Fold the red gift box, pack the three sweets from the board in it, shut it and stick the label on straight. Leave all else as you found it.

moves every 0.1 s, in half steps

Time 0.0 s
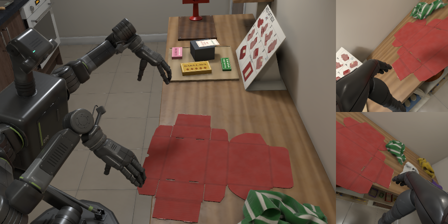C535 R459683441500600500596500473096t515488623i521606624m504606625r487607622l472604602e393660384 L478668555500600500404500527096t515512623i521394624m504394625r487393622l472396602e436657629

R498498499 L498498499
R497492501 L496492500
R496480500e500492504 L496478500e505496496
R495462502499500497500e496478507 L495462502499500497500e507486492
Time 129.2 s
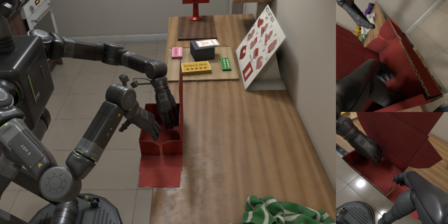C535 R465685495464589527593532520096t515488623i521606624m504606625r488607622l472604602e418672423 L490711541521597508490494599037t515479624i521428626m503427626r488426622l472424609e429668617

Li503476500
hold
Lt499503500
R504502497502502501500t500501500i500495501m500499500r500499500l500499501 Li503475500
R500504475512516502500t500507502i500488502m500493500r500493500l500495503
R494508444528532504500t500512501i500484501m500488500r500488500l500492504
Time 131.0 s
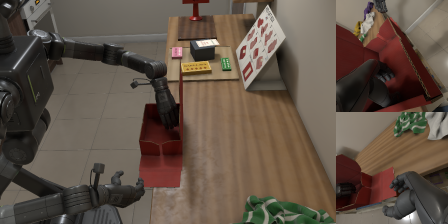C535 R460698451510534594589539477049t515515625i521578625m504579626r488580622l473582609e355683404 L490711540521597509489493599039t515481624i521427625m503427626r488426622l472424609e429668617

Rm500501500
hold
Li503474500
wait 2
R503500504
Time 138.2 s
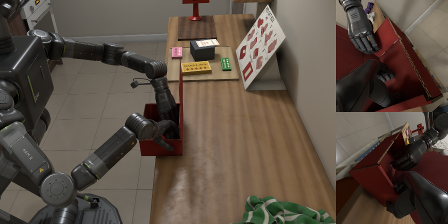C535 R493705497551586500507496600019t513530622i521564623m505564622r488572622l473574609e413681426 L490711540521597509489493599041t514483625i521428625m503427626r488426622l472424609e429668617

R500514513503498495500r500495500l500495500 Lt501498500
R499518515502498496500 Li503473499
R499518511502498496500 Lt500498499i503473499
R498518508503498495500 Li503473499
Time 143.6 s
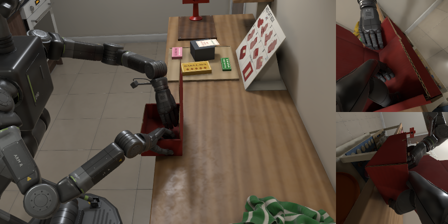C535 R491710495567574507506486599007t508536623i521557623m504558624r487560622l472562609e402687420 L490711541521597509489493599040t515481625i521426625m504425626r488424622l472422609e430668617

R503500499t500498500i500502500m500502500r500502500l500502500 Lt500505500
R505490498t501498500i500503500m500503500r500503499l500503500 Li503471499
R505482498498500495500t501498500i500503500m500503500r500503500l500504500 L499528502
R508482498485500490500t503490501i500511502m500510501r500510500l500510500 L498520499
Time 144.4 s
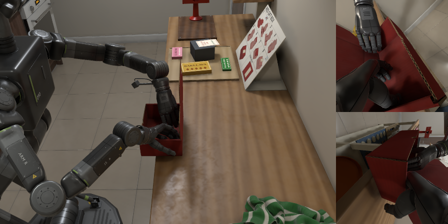C535 R495706493576565489504512599038t513521625i521573625m504573625r487574622l472576609e405685421 L491710539520598509491492599057t515484624i523400624m504425626r488424622l472422609e431667616

R509496496465498485500t502499500 L503480490t501483498i498524501m500504499
R523496499476500489500i500501500 L520482493t501482497i498523500m500504499
R541496500i500501500 L540492497t500505501i499500500m500498500
R556498498498498499500 L553498499i500498500
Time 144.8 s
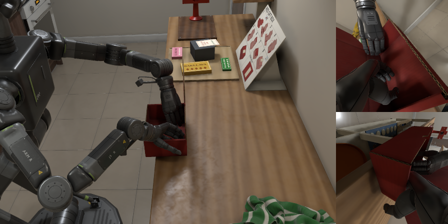C535 R501705493579558481505525597039t515520624i521574625m504574625r487574622l472576609e410684424 L497708538520597510491491599035t516473623i521420625m504427625r488424622l472422609e433665612

R557500499 L555500500500498500500i500502500
R556500498 L553498499
R555498500 L553498499i500505500
R555498500501498498500 L553496499
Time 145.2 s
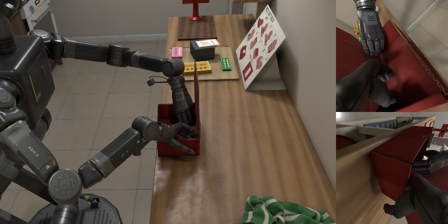C535 R512705492579558482504525597039t515520624i521574625m504574625r487574622l472576609e416681429 L507708537519598510491491599042t515482625i521424625m504425625r488424622l472422609e437663603

R550498500 L550498500501498498500
R532500499 L530498498
L512498500
hold
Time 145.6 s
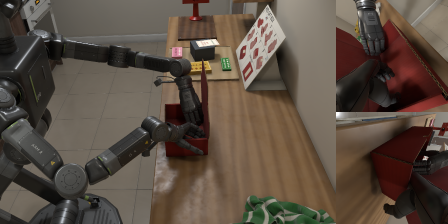C535 R519706492580558483503524597039t515520625i521574625m504574625r487574622l472576609e420679432 L514708537520597511490491599043t515482625i521424625m504424625r488424622l472422609e439661596

L496498503
hold
hold
hold
R496498500 L495498502
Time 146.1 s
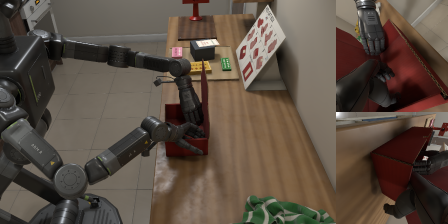C535 R519706492580557483503524597039t515520625i521574625m504574625r487574622l472576609e420679432 L514708537520597511490491599043t515482625i521424625m504425625r488424622l472422609e439661597

R493496501 L492498502
hold
hold
L497498501
hold
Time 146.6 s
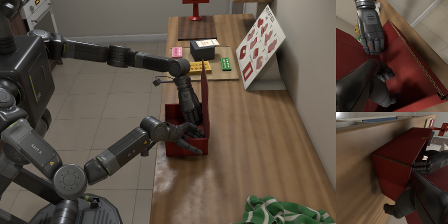C535 R518705492580558483503524597039t515520624i521574625m504574625r487574622l472576609e420680432 L513708537520597511490491599043t515482625i521424625m504424625r488424622l472422609e439661598

R497492501501500503500 L493492501
R483464502500502512500 L477460504e499484527
R471432503501504519500 L460424506
R467410502499506522500 L459398512498498499500
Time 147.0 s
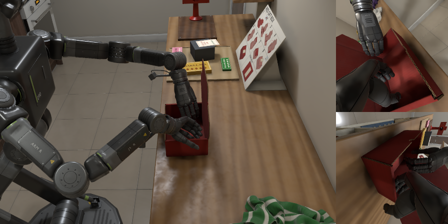C535 R515699492576563482503524597039t515520625i521574625m504574625r487574622l472576609e421676431 L509701538520597511490491599043t515482625i521424625m504424625r488424622l472422609e439658603

R469412499501508523500 L466398520498492499500
R463430484510518519500 L469422540497474494500
R455458466517530514500 L466454559496456486500
R445484450522538510500 L462478570494446481500
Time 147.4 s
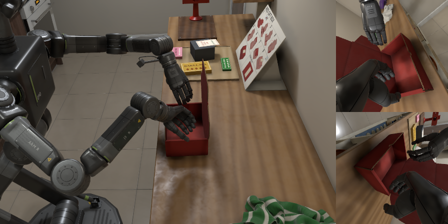C535 R506686488563574477515517597039t515520625i521574625m504574625r487574622l472576609e423671428 L502685547524596513468495595043t515482625i521424625m504424625r488424622l472422609e435654616

R443496446524540506500 L460486569494444481500
R444504444525542504500 L461490568493444483500
R445506445525542504500 L464490567493446483500
R445508443525542504500 L466490570494444481500e453504557
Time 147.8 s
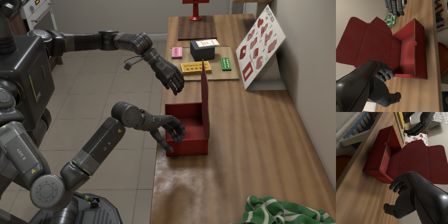C535 R494687476553581474542501591039t515520625i521574625m504574625r487574622l472576609e411675418 L495683561531593520435505576043t515482625i521424625m504424625r488424622l472422609e424657632

R445506443526542503500 L465492569494444481500
R445506445526542503500e433516464 L465492568493444483500
R444506444525542504500e431512465 L465490568493444480500
R445506443525542504500e430506466 L465490569494442481500
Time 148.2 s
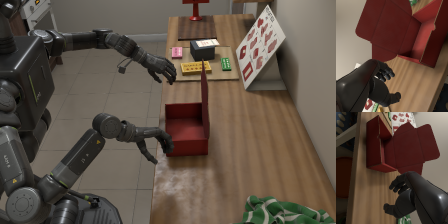C535 R483689465544586475567487574039t515520625i521574625m504574625r487574622l472576609e397678409 L488681575534590528413519545043t515482625i521424625m504424625r488424622l472422609e416658641

R445506443525542504500 L465490569494442481500
R445506443525542504500 L467490569493444483500
R445506443525542504500 L467492569495444484500
R445506443523542503500 L467492569495444484500
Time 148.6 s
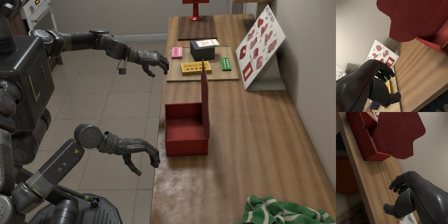C535 R472690453535592480585478548039t515520625i521574625m504574625r487574622l472576609e382676402 L481679590533587537406532507043t515482625i521424625m504424625r488424622l472422609e410660644

R446508444523540503500 L467492569496444482500
R445508443525540504500 L469492570496442482500
R449506447522538505500 L471492566495446484500e497504501
R467504464514526503500 L481496544497464489500
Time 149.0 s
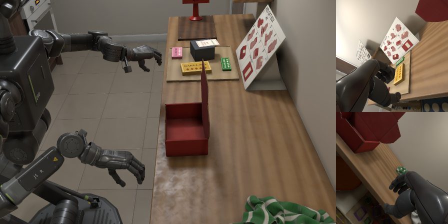C535 R461692442528595487595475519039t515520625i521574625m504574625r487574622l472576609e366672397 L475677603529585545415544471043t515482625i521424625m504424625r488424622l472422609e408662645

R487500486
hold
hold
hold
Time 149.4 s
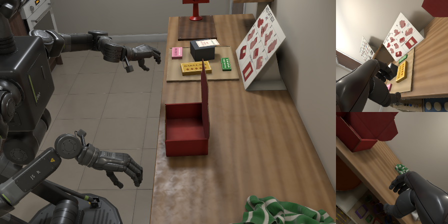C535 R460692442528595487595475517039t515520625i521574625m504574625r487574622l472576609e363672397 L475677604528584546416545469043t515482625i521424625m504424625r488424622l472422609e408662645

R500500500
hold
L502500501
hold
hold
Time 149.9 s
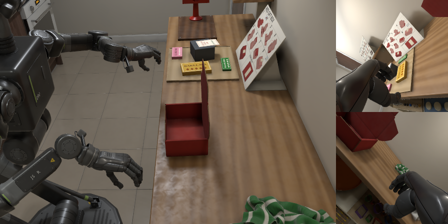C535 R460692442528595487595475517039t515520625i521574625m504574625r487574622l472576609e363672397 L475677604528584546416544469043t515482625i521424625m504424625r488424622l472422609e408662645

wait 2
Lt500506501i500491500m500496501r500499500
Lt499522500i500473496m500487500r499490500l500496499
Lt500541492i500461490m499468495r499473497l499485497
Lt500544485i500457483m500454485r500460491l498470490
